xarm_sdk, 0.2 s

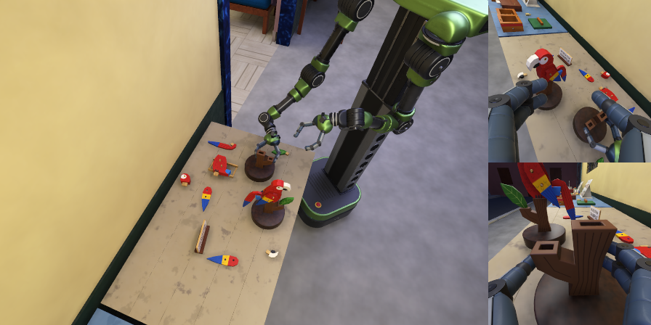R 602 14 118, 69 70 -19, 73 -68 9, 81, tips 0 -50 145, 12 50 147, -12 47 147. L 527 172 396, 86 10 -50, 19 -97 13, 59, tips 0 39 145, 12 -38 147, -12 -38 147. Base. Camera 1112 791 1366, -26 -52 -82, -91 41 2
right.set_servo_cartesian([602.1, 14.3, 117.7, 153.1, -78.0, 73.2])
right.set_gripper_position(548)
right.move_thumb(0.0, -49.8, 145.4)
right.move_index(11.5, 50.4, 146.5)
right.move_middle(-11.5, 46.9, 146.6)
left.set_servo_cartesian([526.8, 172.2, 396.5, 165.3, -58.9, 23.8])
left.set_gripper_position(400)
left.move_thumb(0.0, 38.8, 145.2)
left.move_index(11.5, -37.5, 146.5)
left.move_middle(-11.5, -37.8, 146.7)
base.move(0.0, 0.0, 0.0)

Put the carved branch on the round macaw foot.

right.set_servo_cartesian([602.1, 14.3, 114.8, 153.1, -77.9, 73.2])
right.set_gripper_position(448)
right.move_thumb(0.0, -37.8, 145.4)
right.move_index(11.5, 40.7, 146.6)
right.move_middle(-11.5, 35.7, 146.5)
left.set_servo_cartesian([526.6, 172.2, 396.6, 165.2, -58.9, 23.8])
left.set_gripper_position(398)
left.move_thumb(0.0, 39.1, 145.1)
left.move_index(11.5, -37.4, 146.6)
left.move_middle(-11.5, -38.1, 146.8)
